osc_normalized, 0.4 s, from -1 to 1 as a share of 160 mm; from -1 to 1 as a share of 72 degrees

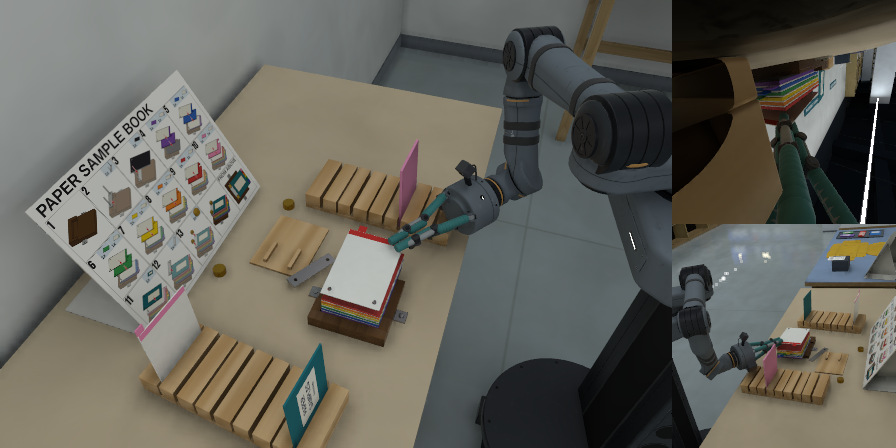R 495 27 89, 77 64 -7, -57 62 -55, 5. Base. Camera 514 709 832, 9 -69 -72, -99 -13 0

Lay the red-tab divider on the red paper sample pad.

[0.005, -0.010, -0.007, -0.010, 0.002, -0.002, 1.00, 0.000, 0.000, 0.000]
